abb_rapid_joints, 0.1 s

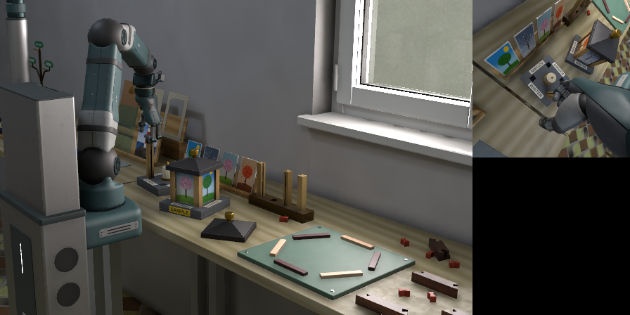R joints -43 15 100 65 133, 409 347 167, -1 60 -80, 0 -80 -60, 28, tips 15 28 125, 23 70 97, 5 73 103. Torso joints 496. Base. Camera -761 -1630 710, 60 76 -26, 79 -62 1
MoveAbsJ [-43.1,14.6,100.4,65.4,132.7], vmax, fine, tool0;
g_MoveTo 28.0;
Set_thumb [15.2,28.5,124.7];
Set_index [23.0,70.4,97.5];
Set_middle [4.7,72.6,103.2];
Set_torso [495.5];
Set_base [0.0,0.0,0.0];

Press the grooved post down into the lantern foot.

MoveAbsJ [-42.9,15.0,101.5,63.7,132.6], vmax, fine, tool0;
Set_thumb [14.9,27.8,124.7];
Set_index [23.0,70.7,97.4];
Set_middle [4.7,72.9,103.1];
